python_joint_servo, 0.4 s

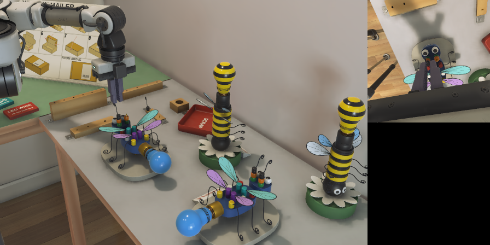R joints -75 93 80 138 -100 -94 28, 554 28 929, 0 -1 -100, 100 -5 0, 8. Torso joints 617. Base. Camera 31 -945 1493, 53 68 -51, 79 -62 0
arm.servo_j([-1.307, 1.619, 1.404, 2.416, -1.737, -1.636, 0.497])
arm.gripper.move(0.008)
torso.move(0.617)
base.move(0.000, 0.000, 0.000)

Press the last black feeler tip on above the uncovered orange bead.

arm.servo_j([-1.288, 1.615, 1.419, 2.141, -1.703, -1.671, 0.853])
arm.gripper.move(0.020)
